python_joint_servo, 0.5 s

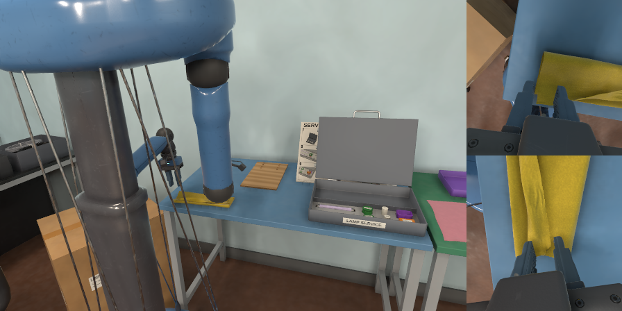R joints -20 0 103 0 -106 -87, 398 -99 38, -6 -2 -100, 96 29 -7, 27. L joints -12 -6 116 5 -108 19, 383 133 77, 1 -8 -100, 10 -99 8, 30. Torso joints 707. Base. Camera -648 -550 647, 87 33 -35, 34 -94 -6
right.servo_j([-0.353, -0.005, 1.795, -0.001, -1.855, -1.511])
right.gripper.move(0.027)
left.servo_j([-0.209, -0.112, 2.031, 0.084, -1.892, 0.337])
left.gripper.move(0.030)
torso.move(0.707)
base.move(0.000, 0.000, 0.000)

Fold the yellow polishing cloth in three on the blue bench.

right.servo_j([-0.355, -0.011, 1.738, 0.000, -1.791, -1.508])
